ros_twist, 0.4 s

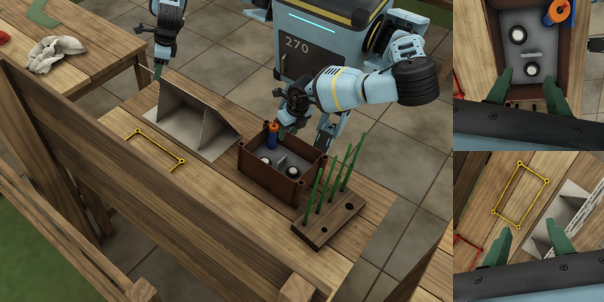R 495 -350 394, 21 -23 -95, -71 -70 1, 53. L 337 94 258, -2 -13 -99, -95 32 -2, 47. Base. Camera 1146 498 1195, -50 -42 -76, -64 77 0

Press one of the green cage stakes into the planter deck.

right_twist: {linear: {x: 0.000, y: 0.000, z: 0.000}, angular: {x: 0.00, y: 0.00, z: 0.00}}
right_gripper: {position: 0.053}
left_twist: {linear: {x: 0.128, y: 0.174, z: 0.113}, angular: {x: 0.13, y: -0.04, z: -0.55}}
left_gripper: {position: 0.047}
cmd_vel: {linear: {x: 0.000, y: 0.000}, angular: {z: 0.000}}
